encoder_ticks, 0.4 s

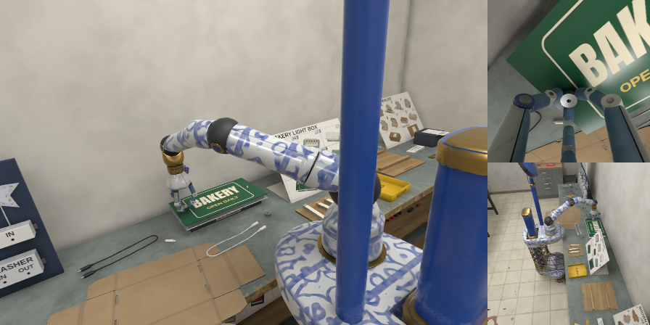R joints -37 66 -34 51 33 71 168, 636 250 75, 1 0 -100, -93 -37 0, 24, tips 0 -20 147, 17 10 147, -18 10 147. Torso joints 584. Base. Camera -303 475 594, 82 -45 -36, -51 -85 -10
1625,2798,1661,2626,2419,2850,3965,24,0,-20,147,17,10,147,-18,10,147,584,0,0,2048

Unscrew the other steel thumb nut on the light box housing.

1647,2785,1720,2628,2363,2836,3653,6,0,-9,142,3,1,139,-3,2,139,584,0,0,2048
